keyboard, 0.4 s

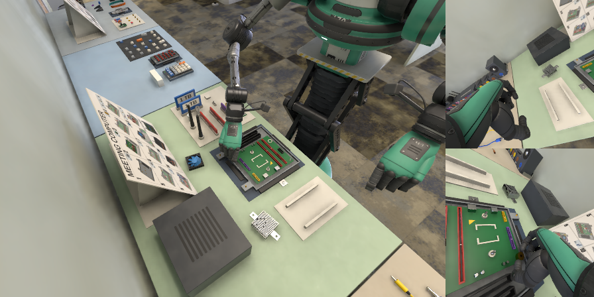R 15 689 502, 0 100 -1, -20 -1 -98, 11, tips 17 28 106, 17 65 108, 7 43 74, -10 40 66, -22 39 60. L 337 489 273, -1 100 0, 74 1 67, 24, tips 17 -20 107, 16 -74 108, 6 -44 74, -10 -40 66, -21 -39 59. Base. Camera 703, -4 79 61, 100 5 0

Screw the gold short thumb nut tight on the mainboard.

R> x8 thumb 1 2 0 index 1 -4 0
